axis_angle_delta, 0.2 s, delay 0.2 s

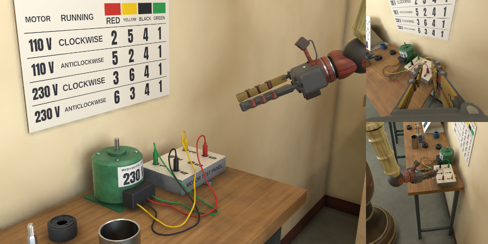R 633 -15 180, 62 67 -41, 74 -68 0, 26. Base. Camera 6 703 419, 74 -61 -29, -63 -77 0

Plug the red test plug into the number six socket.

done
